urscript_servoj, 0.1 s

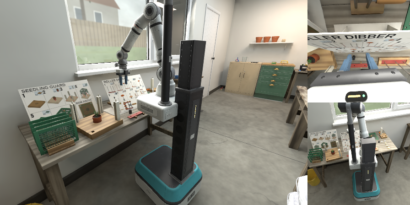R joints -26 10 132 1 37 14, 388 160 948, 0 1 -100, 19 -98 -1, 44. Torso joints 483. Base. Camera -638 767 1209, 69 -64 -35, -68 -73 0
servoj([-0.4469, 0.1744, 2.3088, 0.0181, 0.6488, 0.2417])
rq_move(154)
set_torso([0.483])
set_base([0.000, 0.000, 0.0000])

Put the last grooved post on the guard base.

servoj([-0.2615, 0.1437, 2.3564, -0.0008, 0.6372, 0.0812])
set_base([0.000, 0.000, 0.0001])
